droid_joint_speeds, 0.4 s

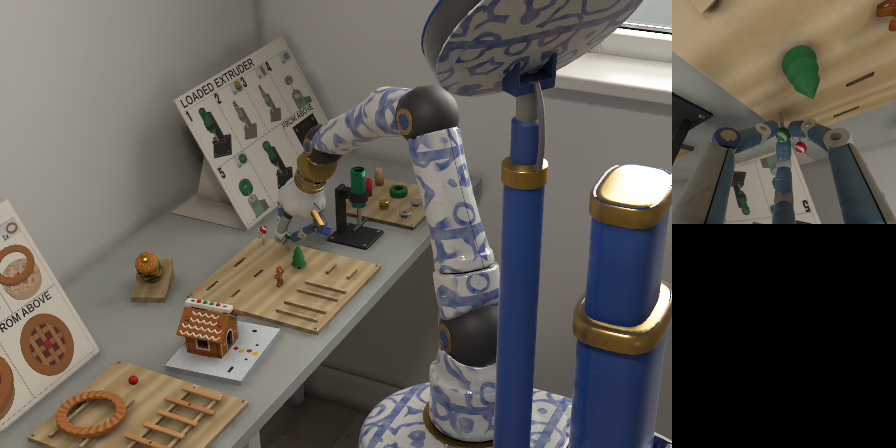R joints 40 21 13 103 4 30 -61, 554 -253 38, 44 -12 -89, 80 50 33, 13, tips 0 -15 146, 13 7 146, -12 7 146. Torso joints 307. Base. Camera -475 1357 1085, 44 -76 -48, -88 -48 -4

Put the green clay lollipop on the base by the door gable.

[0.00, -0.05, 0.00, -0.03, 0.00, 0.08, 0.01, 1.00, 0.000, 0.000, 0.000, 0.000, 0.000, 0.000, 0.000, 0.000, 0.000, 0.000, 0.000, 0.000, 0.000]
